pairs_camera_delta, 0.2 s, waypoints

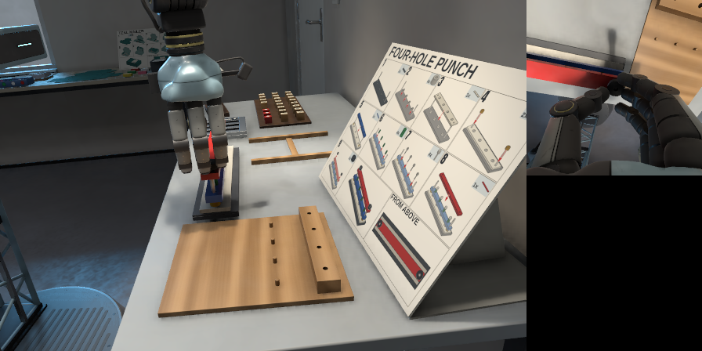R -106 -32 700, 8 91 41, 20 38 -90, 19, tips 0 -20 175, 30 13 176, 0 22 179, -30 13 176. Base. Camera 360, -8 -91 -40

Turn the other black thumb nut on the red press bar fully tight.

position x=+2 y=+1 z=+0 rotation rx=-0.1 ry=-0.2 rz=-0.2 grip=-15 thumb thumb_x=+0 thumb_y=+8 thumb_z=-3 index index_x=+0 index_y=+0 index_z=+0 middle middle_x=+0 middle_y=-10 middle_z=-4 ring ring_x=+0 ring_y=+0 ring_z=+0
